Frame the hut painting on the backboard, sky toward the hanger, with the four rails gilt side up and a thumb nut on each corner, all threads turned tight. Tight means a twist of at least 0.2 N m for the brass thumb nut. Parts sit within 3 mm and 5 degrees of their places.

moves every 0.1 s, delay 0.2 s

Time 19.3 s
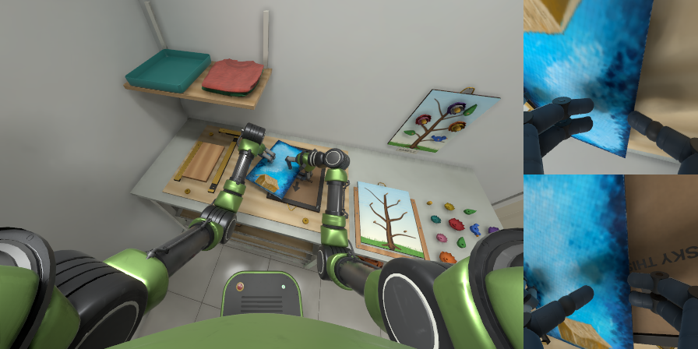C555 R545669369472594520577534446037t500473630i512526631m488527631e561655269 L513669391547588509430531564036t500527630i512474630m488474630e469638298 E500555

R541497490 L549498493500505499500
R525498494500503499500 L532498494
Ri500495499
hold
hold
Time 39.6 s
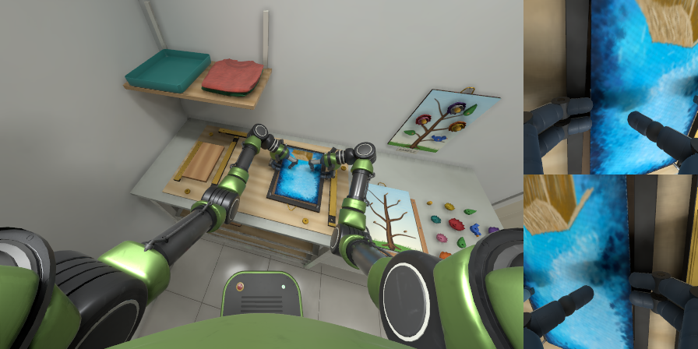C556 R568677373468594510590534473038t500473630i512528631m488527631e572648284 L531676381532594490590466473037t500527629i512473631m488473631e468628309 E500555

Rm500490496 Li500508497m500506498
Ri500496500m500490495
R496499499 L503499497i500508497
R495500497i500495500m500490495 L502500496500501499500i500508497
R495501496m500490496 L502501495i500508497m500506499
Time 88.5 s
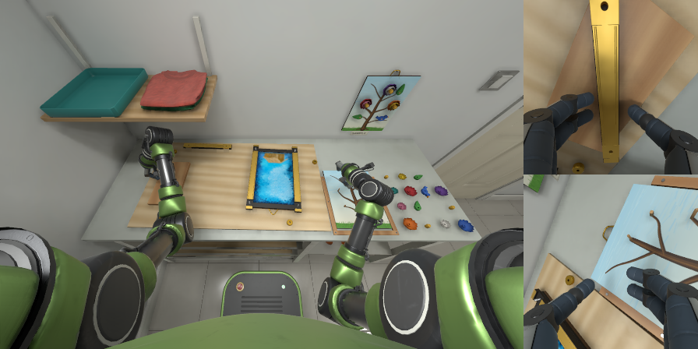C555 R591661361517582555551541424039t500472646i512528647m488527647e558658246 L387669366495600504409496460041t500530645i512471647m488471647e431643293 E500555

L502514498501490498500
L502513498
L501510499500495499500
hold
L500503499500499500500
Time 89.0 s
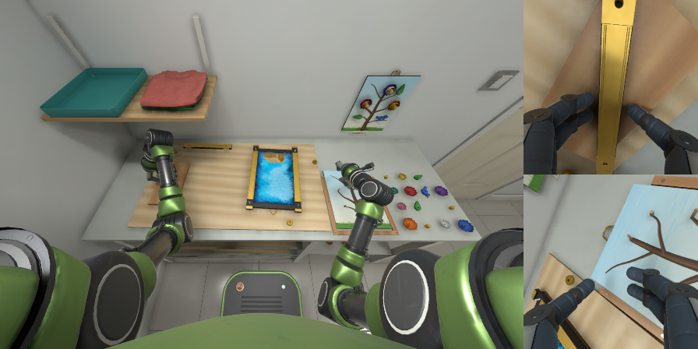C555 R591661361517582555551541424039t500472646i512528647m488527647e558658246 L388675365497600504414500450041t500530645i512471647m488471647e430643293 E500555

hold
Lt500496500i500503500m500504500
Lt500489500i500511500m500511500
Lt500494499i500505500m500505499
Lt500485495i500513497m500512496
Lt500478490i500518494m500518493
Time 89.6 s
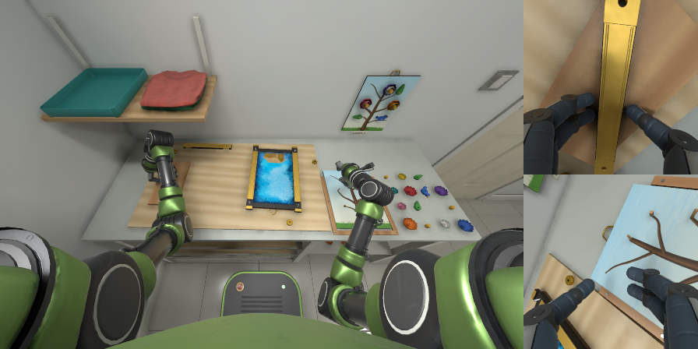C555 R591661361517582555551541424039t500472646i512528647m488527647e558658246 L388675365497600504414500449030t500524645i512476646m488477647e430643293 E500555

hold
Lt500481492m500518494
Lt500482493
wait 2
L500496499500502500500
L500491499500504500500
L500486499500507500500
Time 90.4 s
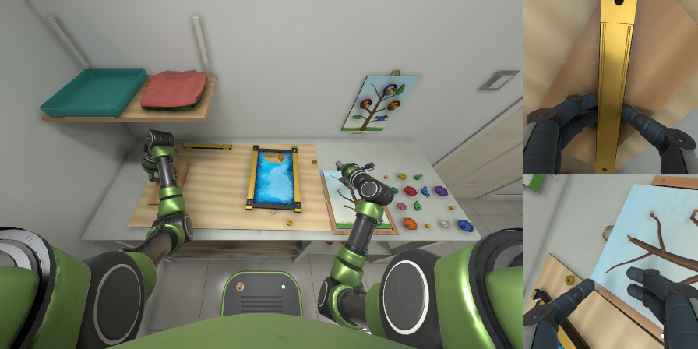C555 R591661361517582555551541424039t500472646i512528647m488527647e558658246 L388675365497600504414500449024t500520643i512478645m488479646e430643293 E500555

L501483499500510501500
L509486502500512500500
L520490505500515500500
L538495511500521500500
L555496517500528500500
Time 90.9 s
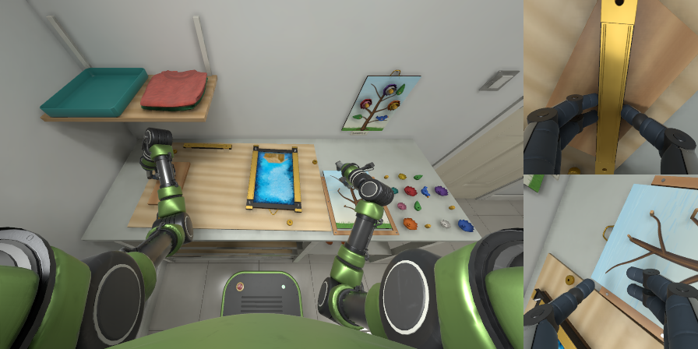C555 R591661361517582555551541424039t500472646i512528647m488527647e558658246 L389671366498600504409500459024t500520643i512478645m488479646e431643293 E500555

L569497521500534501500
L577497524500537502500
L580498524500538503500
L581497524500539503500
L581497524500539502500
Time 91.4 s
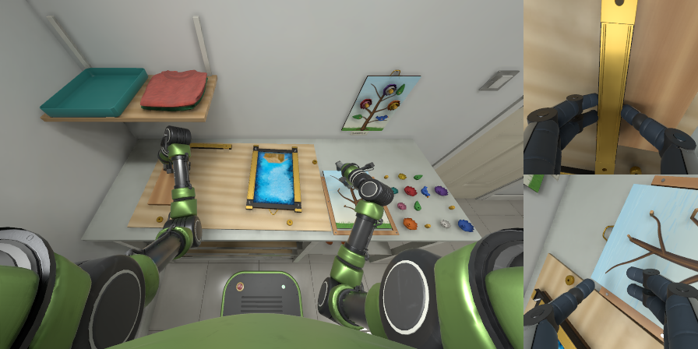C555 R591661361517582555551541424039t500472646i512528647m488527647e558658246 L411670373498600504400498497024t500520643i512478645m488479646e441646291 E500555

L581497524500539500500
L580497524500539498500
L580497524499538496500
L580497525499538496500
L580497525499537497500
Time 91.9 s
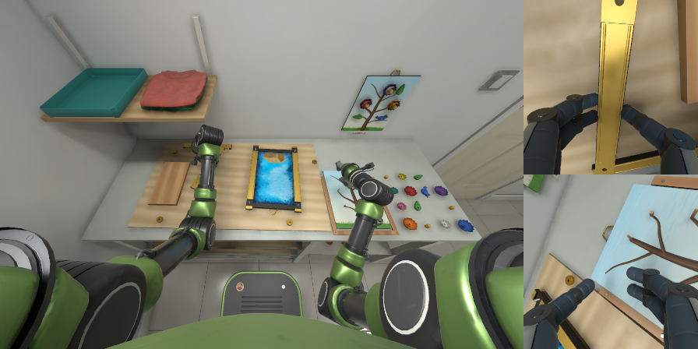C555 R591661361517582555551541424039t500472646i512528647m488527647e557658246 L443669383499600504412497547024t500520643i512478645m488479646e452645292 E500555

L580497525500537499500
L580497524500536499500
L580497524501535499500
L580497524501535499500
L580497524501534499500
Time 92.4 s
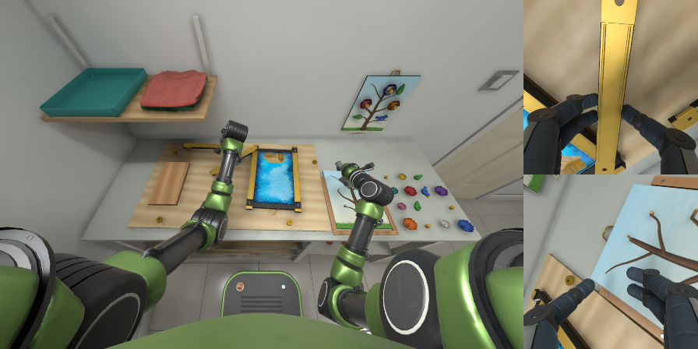C555 R591661361517582555551541424039t500472646i512528647m488527647e557658246 L474668393502600502445500584024t500520643i512478645m488479646e462639298 E500555

L580497524500534499500
L578497524500533499500
L574497523501531499500
L561497519501525498500
L546497514501518498500
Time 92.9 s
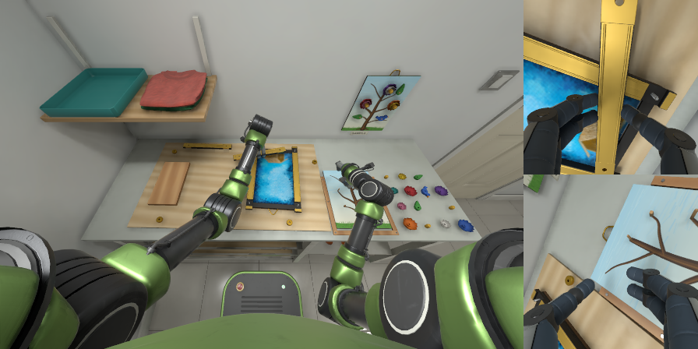C555 R591661361517582555551541424039t500472646i512528647m488527647e557658246 L505668402503600500488500599024t500520643i512479645m488479646e473628307 E500555

L527497508
L513498503500505499500t500483494i500517494
hold
hold
hold
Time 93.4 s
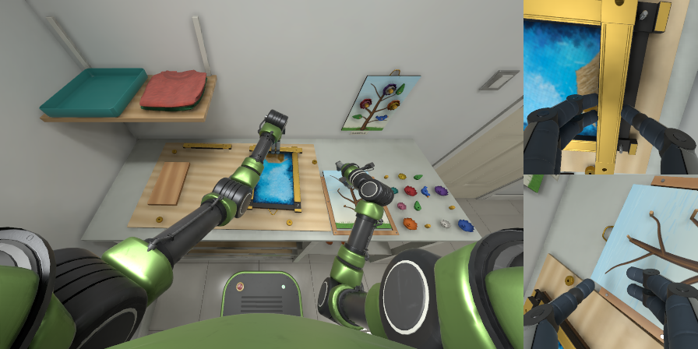C555 R591661361517582555551541424039t500472646i512528647m488527647e557658245 L520667407504600500508500600024t500520644i512479645m488479646e478620312 E500555

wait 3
L497499500
hold
hold
L498498499
hold
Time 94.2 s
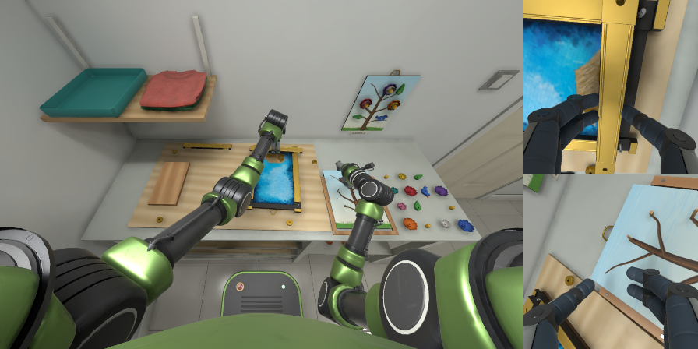C555 R591661361516582555551541424039t500472646i512528647m488527647e557658246 L519667407504600499508500600024t500521644i512479645m488479646e478620312 E500555

hold
hold
L499503508
L499507516501500500500
L499508520
L499507517
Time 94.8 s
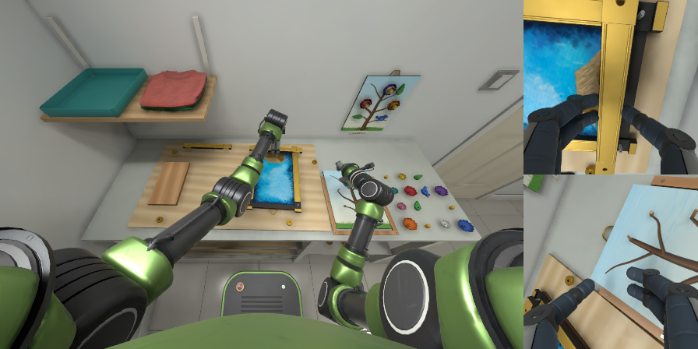C555 R591661361516582555551541424039t500472646i512528647m488527647e557658246 L519668408504600499508500600024t500521644i512479645m488479646e479618313 E500555

L499507510
L499509504
L499509500
L499508499
L499506499
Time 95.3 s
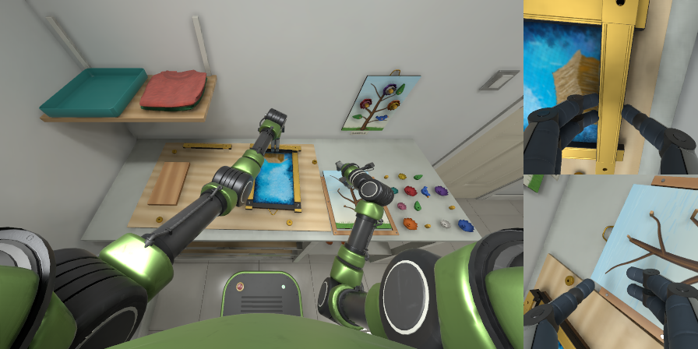C555 R591661360516582555551541424039t500472646i512528647m488527647e557658245 L519671413504600500508500600024t500521644i512479645m488480646e479613317 E500555

L499505499
L499503499
hold
hold
hold
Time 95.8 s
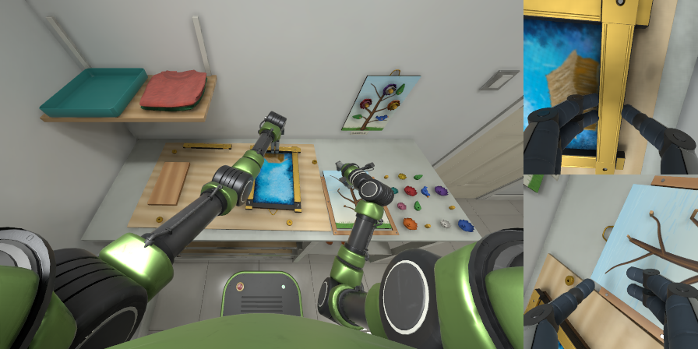C555 R591661360516582555551541424039t500472646i512528647m488527647e557658245 L519674414504600500508500600024t500521644i512479645m488480646e479613317 E500555

L499502498
L499504498
L499505498
L499504499
hold
hold
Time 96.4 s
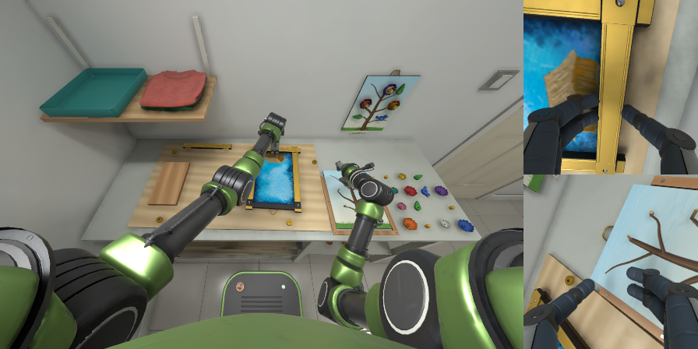C555 R591661361516582555551541424039t500472646i512528647m488527647e557658245 L519675414504600500508499600024t500521644i512479645m488480646e479612317 E500555

hold
hold
R505499494500502500500 Lt500491497i500509497m500509497
R513499489500504500500 Lt500499500i500501500m500501500
R528499478500508500500 L499498498t500501500i500499500m500499500
R542499469500512500500 L499496498t500502500i500497500m500497500
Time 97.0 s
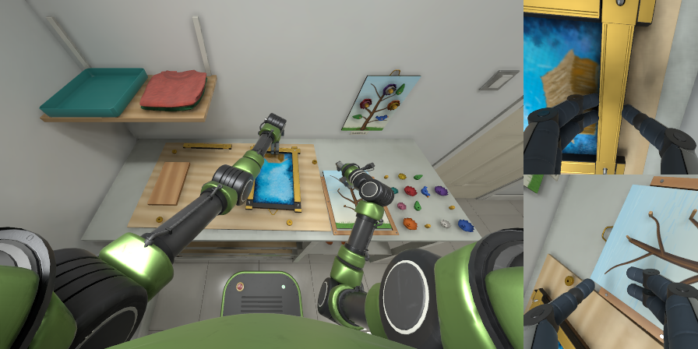C555 R593661359517582554549541423039t500472646i512528647m488527647e557658245 L519676414504600500508499600025t500522644i512479645m488479646e479612317 E500555

R552499461500516500500 L499490498t500503500i500497500m500497500
R557499457500518500500 L499483497
R557499457500518499500 L497479488503499499500m500497500
R555499458500517499500 L495478476507499498500t500502500i500498500
R554499459500517499500 L493482460511498497500t500502501i500498501m500497501
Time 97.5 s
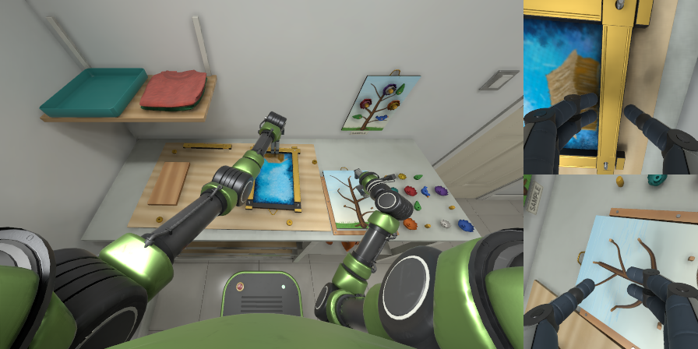C555 R612661346527582551534541415039t500472646i512528647m488527647e554658241 L519672413505600501508499600033t500525645i512476646m488476646e479614316 E500555

R553499460500517500500 L491486445514498496500t500502501i500498501
R548499464500516500500 L489489432512497497500t500502501
R538499471499513500500 L488491425507497499500i500499500
R526499480499509499500 L489491424500497502500
R514499488 L489492426493497506500
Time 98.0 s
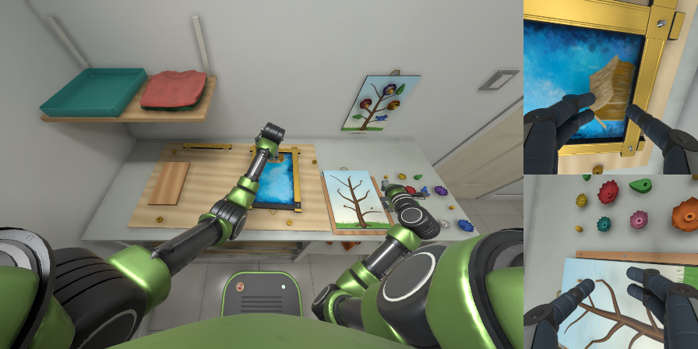C555 R632661332537582544515541410039t500472646i512528647m488527647e553658241 L517667394508598516505484599038t500528646i512473647m488473647e472639294 E500555

L491494436490498507500
L492495449
L495497466495499504500
L496498481
L498499491
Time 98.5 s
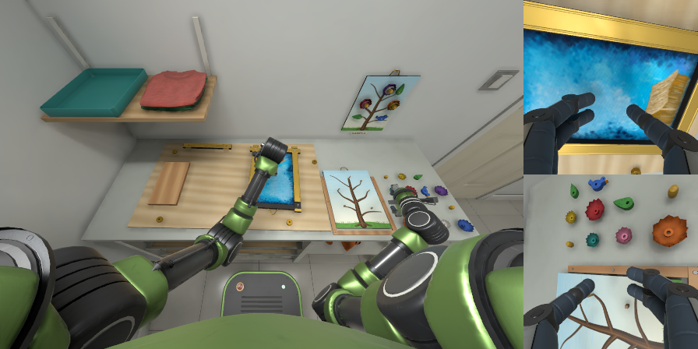C555 R635661329539582542512540409039t500472646i512528647m488527647e554658242 L513664371502600509503491600038t500528646i512473646m488473647e470647282 E500555

hold
hold
hold
hold
B500507500
B500519500
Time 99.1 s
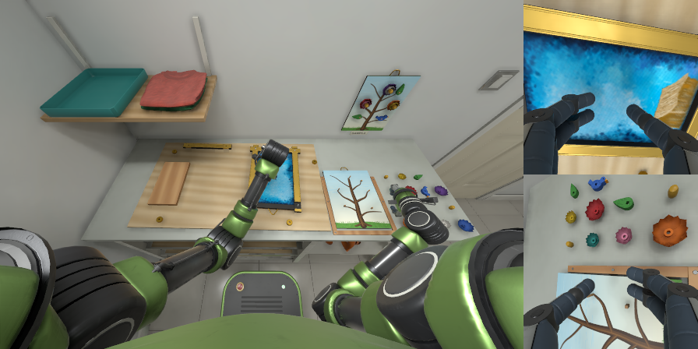C555 R635661329539582541512540409039t500472646i512528647m488527647e554658242 L513664369500600508503492600038t500528646i512473646m488473647e470647282 E500555

B500533500
B500545500
B500555500
B501562499
B501565499
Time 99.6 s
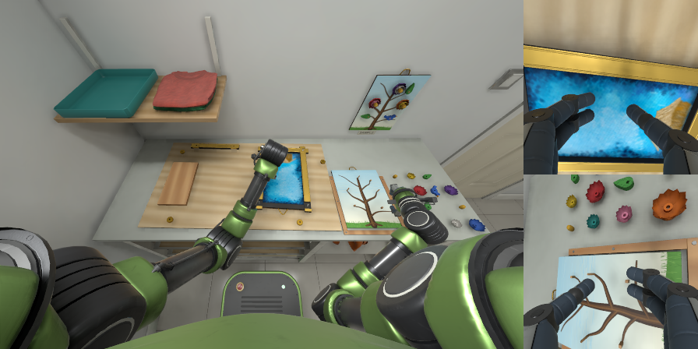C555 R634661329539582542512540409039t500472646i512528647m488527647e553658242 L512664369500600508503492600038t500528646i512473646m488473647e469647282 E500555

B500564500
B500561500
B500554500
B500545500
B500534500
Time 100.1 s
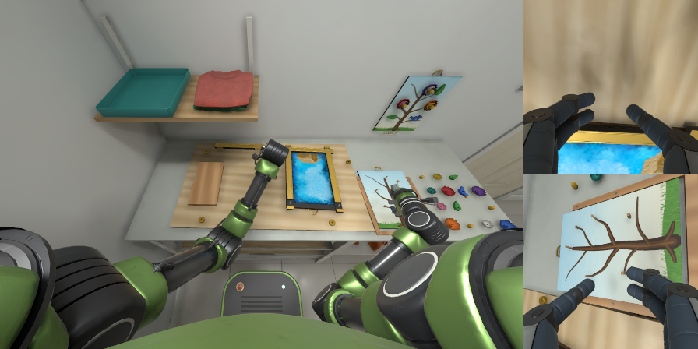C555 R636660329539582542512540409039t500472646i512528647m488527647e555658242 L513664369500600508503492600038t500528646i512473646m488473647e471647282 E500555

B500521500
hold
hold
hold
hold
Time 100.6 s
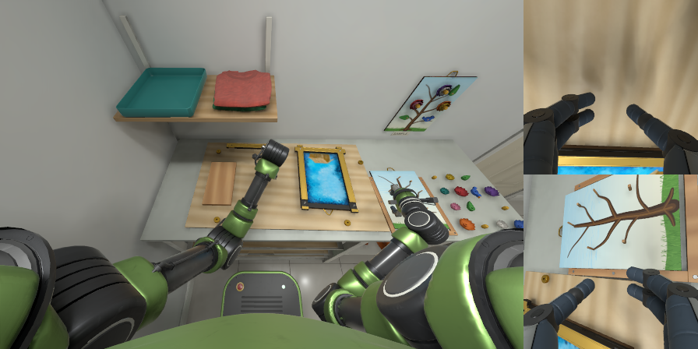C555 R636660329539582541512540409039t500472646i512528647m488527647e555658242 L513664369501600508503492600038t500528646i512473646m488473647e471647282 E500555

hold
hold
hold
hold
hold
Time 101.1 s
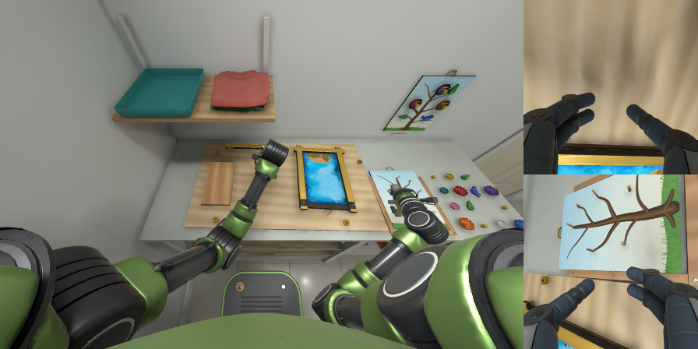C555 R635661329539582541512540409039t500472646i512528647m488527647e554658242 L513664369500600508503492600038t500528646i512473646m488473647e470647282 E500555

hold
hold
hold
L494500506502500499500t500506500i500494500m500495500
L489501516506500497500t500514500i500486500m500486500
L479503532514499494500t500519500i500481500m500481500
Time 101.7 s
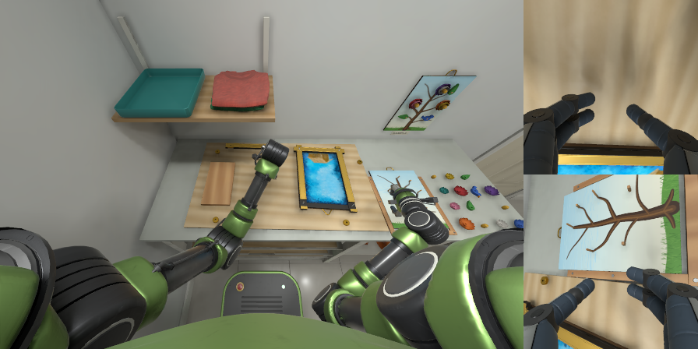C555 R635661329539582542512540409039t500472646i512528647m488527647e554658242 L513664369500600508503492600039t500528646i512472646m488473647e470647282 E500555

L470505546521499491500
L462506557523499492500i500492500
L458506564520499494500
L457506568510499499500
L458506571499500503500
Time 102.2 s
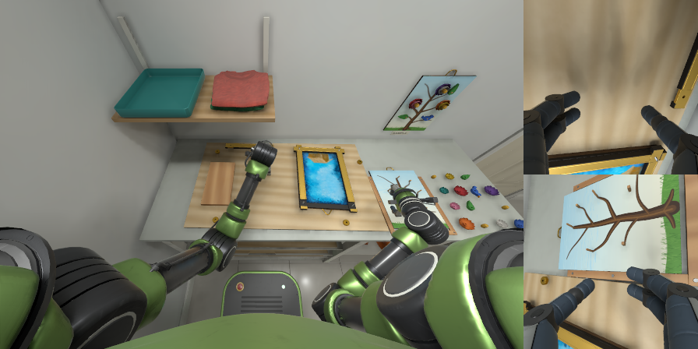C555 R635661329539582542512540409039t500472646i512528647m488527647e554658242 L504666385508596527500473596077t500548646i512454647m488454647e463649281 E500555

L459505571487500506500
L462504568479501508500
L467502556479501507500
L474500541484501505500
L483499524491501502500
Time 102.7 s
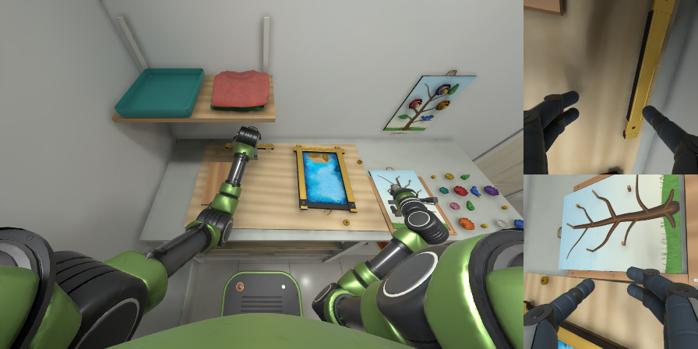C555 R635661329539582542512540409039t500472646i512528647m488527647e554658242 L489669412503598519502481598078t500548646i512453647m488453647e463633305 E500555

L491498511
hold
hold
hold
hold
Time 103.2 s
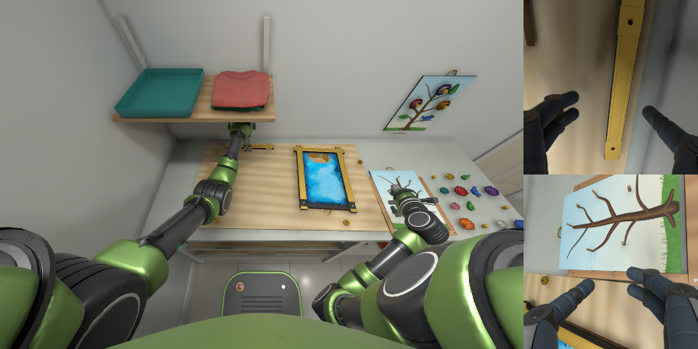C555 R635661329539582542512540409039t500472646i512528647m488527647e554658242 L484669420501600508503492600078t500548646i512453647m488453647e463625314 E500555

L500505502496500501500t500495500i500505500m500504500
L501511505492500501500
L501516505492500501500i500505500m500504500
L501518502t500496500i500504500m500505500
L500519499i500502500m500502500
L499518498t500490499i500507499m500507499
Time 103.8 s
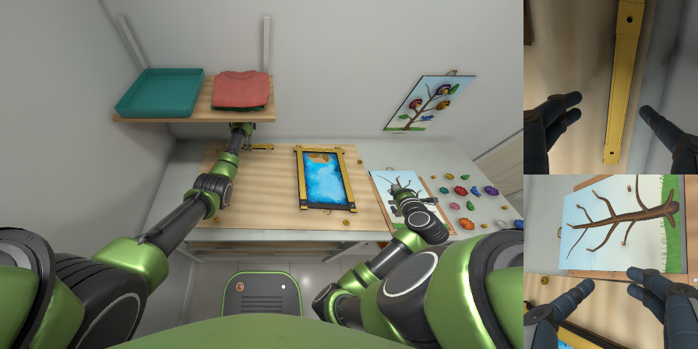C555 R635661329539582542512540409039t500472646i512528647m488527647e554658242 L484672421500600501503499600069t500544646i512458647m488457647e464618319 E500555

L499513498t500498500i500502500m500502500
L499508499t500501500i500499500
Li500498500
Li500499500
hold
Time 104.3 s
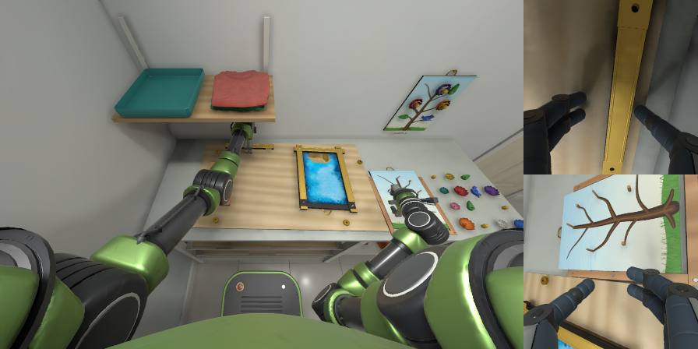C555 R635661329539582542512540409039t500472646i512528647m488527647e554658242 L484678421500600500503500600061t500539646i512461646m488461647e464618319 E500555

Lt500496500i500504500m500504500
Lt500488500i500512500m500512500
Lt500498500i500501500m500501500
Lt500493499i500506500m500506499
Lt500484496i500512498m500513497
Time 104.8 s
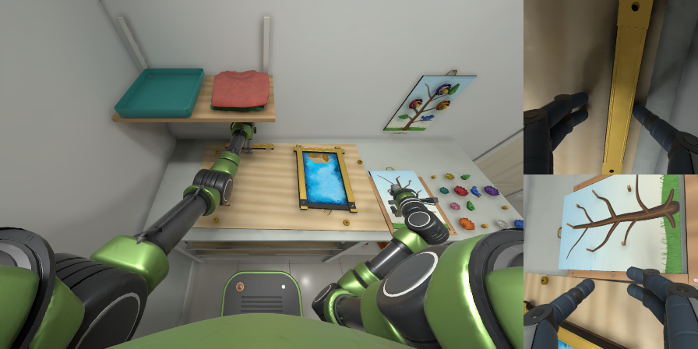C555 R635661329539582542512540409039t500472646i512528647m488527647e554658242 L484678421500600500503500600049t500533646i512467647m488467647e464618319 E500555

Lt500475492i500520495m500520495
Lt500500501i500503501m500502501
Li500496502
Lt500512504i500494502m500494502
L499501499t500505502
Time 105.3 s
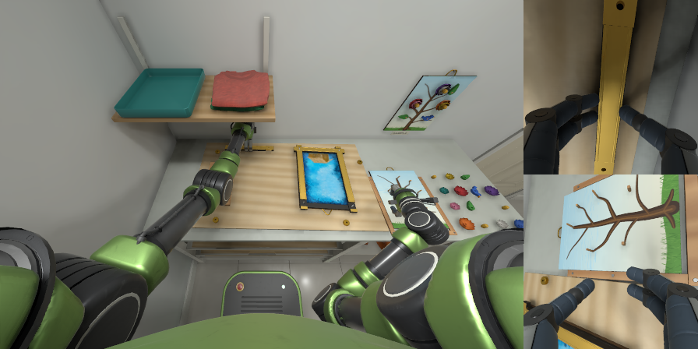C555 R635661329539582542512540409039t500472646i512528647m488527647e554658242 L484678421500600500503500600032t500524644i512475646m488475646e464618319 E500555

L499502499t500501500i500499500m500499500
Lt500495500i500505500m500505500
Lt500494500
Li500505500
Lt500494500i500505500m500505500
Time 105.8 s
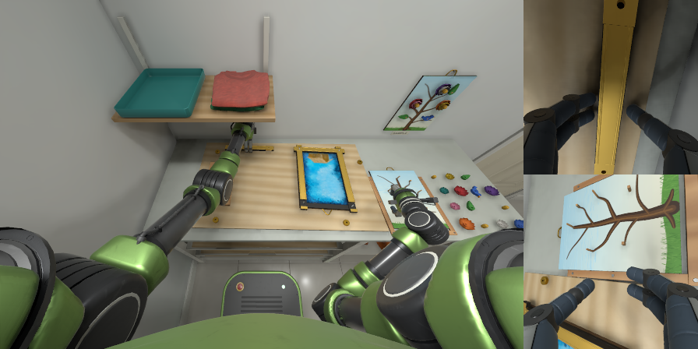C555 R635661329539582542512540409039t500472646i512528647m488527647e554658242 L484679421500600500503500600033t500526646i512476647m488475647e464618319 E500555

Lt500494500i500505500m500505500
Lt500495498i500503499m500503499
Lt500487495i500509497m500509497
Lt500480491i500515494m500514494
Lm500514495
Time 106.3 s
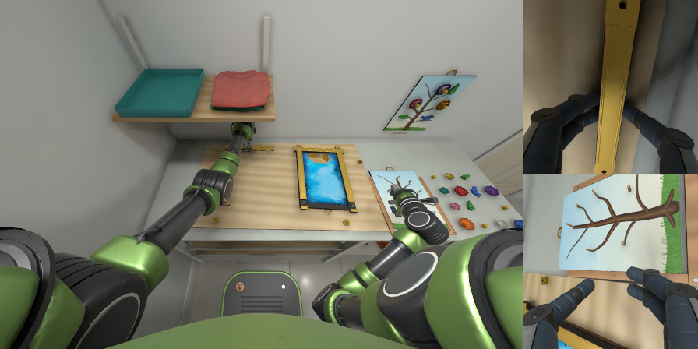C555 R635661329539582542512540409039t500472646i512528647m488527647e554658242 L484679421500600500503500600026t500522645i512479647m488479646e464618319 E500555

Lt500480492i500516494m500516494
Lt500479491i500518494m500517494
Lm500518494
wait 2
L500494499
L500488499
L500481499
L500477498
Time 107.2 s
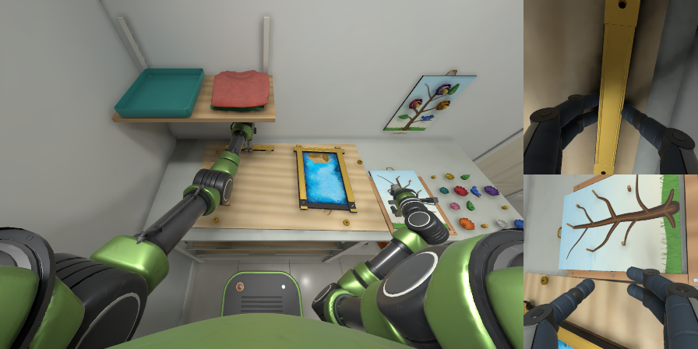C555 R635661329539582541512540409039t500472646i512528647m488527647e554658242 L484679421499600500503500600024t500520644i512479646m488479646e464618319 E500555

L505480493
L513485486
L528489473
L541490461500499500500i500519493
L552490451502499500500
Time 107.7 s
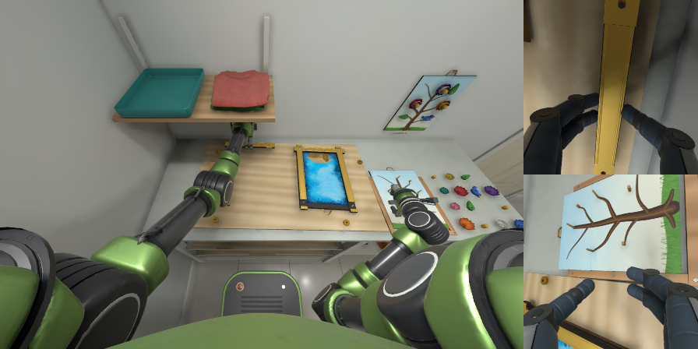C555 R636661329539582541512540409039t500472646i512528647m488527647e554658241 L487672418500600500503500600024t500520644i512479646m488479646e465621316 E500555

L557490446505499500500
L559491444508499500500
L559491443508499500500
L560492443502500500500
L560493444495500500500
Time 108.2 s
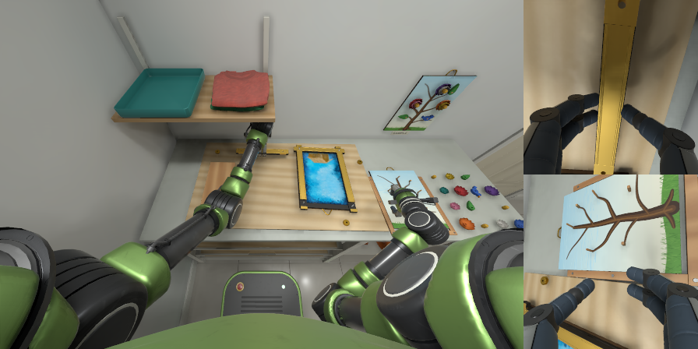C555 R635661329539582541512540409039t500472646i512528647m488527647e554658242 L506669401499600506502494600024t500520644i512479646m488479646e473634301 E500555

L560494445492501500500
L560495445492501500500
L560496444
L560497443
L560498443499501500500
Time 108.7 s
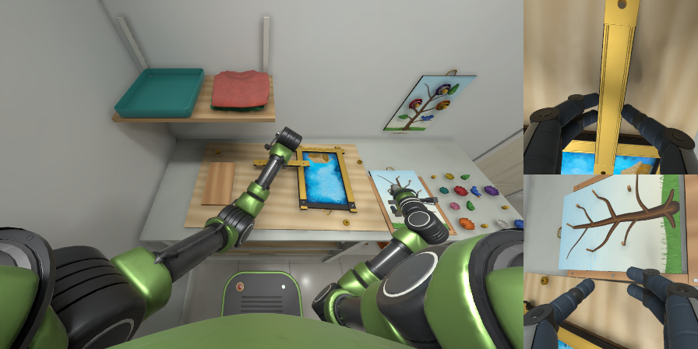C555 R635661329539582541512540409039t500472646i512528647m488527647e554658242 L530666380499600502503498600024t500520644i512479646m488479646e483636293 E500555

L560499443
L560499444499502500500
L560500444
L559501445
L556501447500501499500
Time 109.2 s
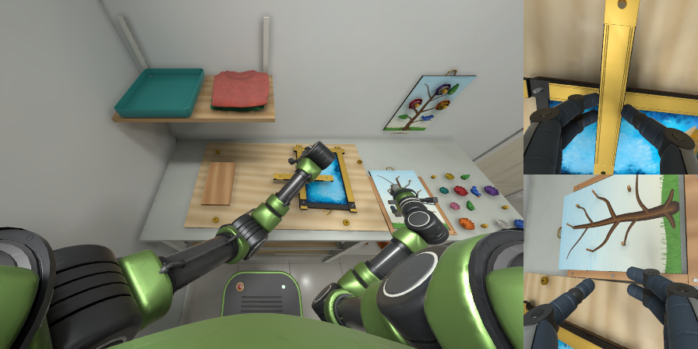C555 R635661329539582541512540409039t500472646i512528647m488527647e553658242 L554666358499600500504500600024t500520644i512479646m488479646e493635284 E500555

L546501456
L534500467500501499500
L520499480
hold
hold
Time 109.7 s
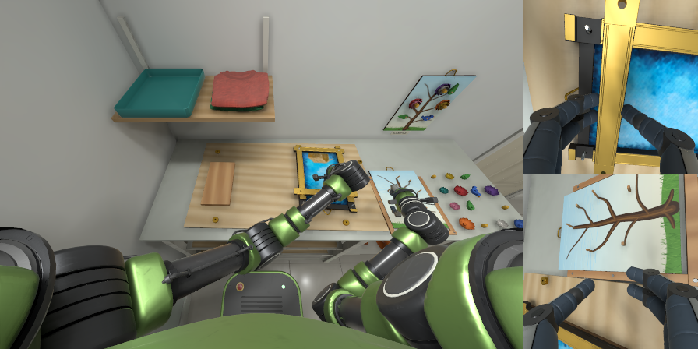C555 R635661329539582542512540409039t500472646i512528647m488527647e553658242 L572667341499600500505500600024t500520644i512479646m488479646e501632279 E500555

hold
hold
L498503490t500480492i500520492m500519493
L497507482
L497509479500501500500
L497508481
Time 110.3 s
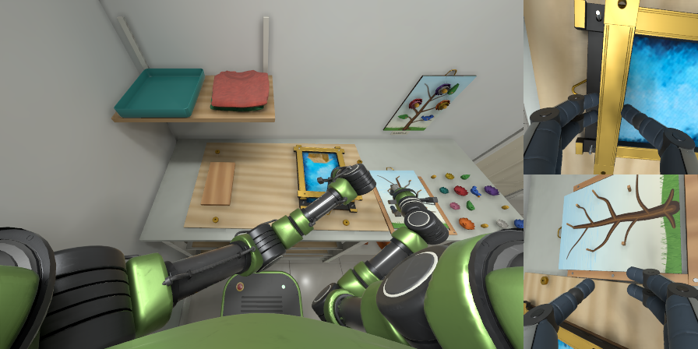C555 R635661329539582541512540409039t500472646i512528647m488527647e553658242 L574667338500600500505500600024t500520644i512480646m488479646e501633277 E500555

L498508488
L498510493
L499509497
L499508499
L499506499
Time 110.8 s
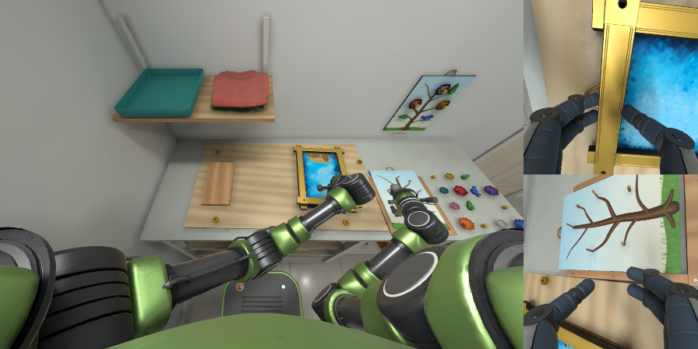C555 R635661329539582542512540409039t500472646i512528647m488527647e553658242 L573671333500600500506500600024t500520644i512480646m488479646e499636274 E500555

L499505499
L499503499
hold
hold
L499500499
